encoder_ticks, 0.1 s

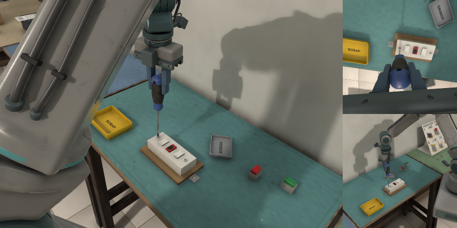R joints 38 36 53 108 -36 54 -134, 540 15 219, 1 0 -100, -24 -97 0, 31. Torso joints 600. Base. Camera -13 -214 589, 75 26 -61, 34 -94 2
2479,2463,2652,3276,1634,2658,525,31,600,0,0,2048

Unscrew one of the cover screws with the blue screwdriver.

2481,2462,2653,3278,1635,2658,524,22,600,0,0,2048
